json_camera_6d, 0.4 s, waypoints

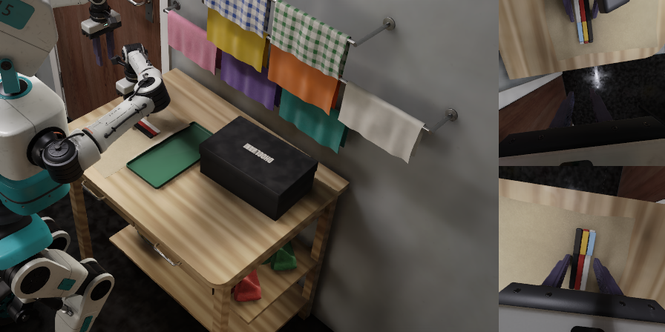R -381 -170 2221, -7 71 70, 69 -47 55, 58. L -503 -373 2267, -6 71 70, -69 47 -54, 38. Base. Camera 1480, 7 -71 -70
{"right": {"position": [-0.381, -0.170, 2.221], "rotation": [-0.716, -0.522, 0.464, 0.695, -0.469, 0.546], "gripper": 0.058}, "left": {"position": [-0.503, -0.373, 2.267], "rotation": [0.717, 0.518, -0.467, -0.695, 0.470, -0.545], "gripper": 0.038}, "base": [0.000, 0.000, 0.000]}

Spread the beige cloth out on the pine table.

{"right": {"position": [-0.360, -0.189, 2.201], "rotation": [-0.716, -0.521, 0.464, 0.695, -0.470, 0.544], "gripper": 0.052}, "left": {"position": [-0.478, -0.361, 2.269], "rotation": [0.717, 0.518, -0.466, -0.694, 0.471, -0.545], "gripper": 0.038}, "base": [0.000, 0.000, 0.000]}
